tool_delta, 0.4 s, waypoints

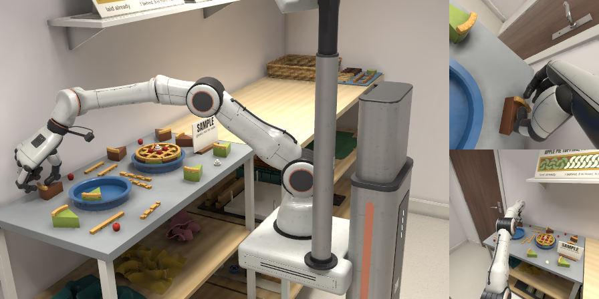R -598 670 1488, -18 95 27, -71 7 -71, 11, tips 24 44 155, 25 89 157, 9 62 105, -14 57 94, -30 55 85. Base. Camera 1564, -1 35 94, 100 4 0

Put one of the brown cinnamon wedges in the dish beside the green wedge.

R501501503499501499499t500500500i500498500m499501500r500500500l500500500 B501500500
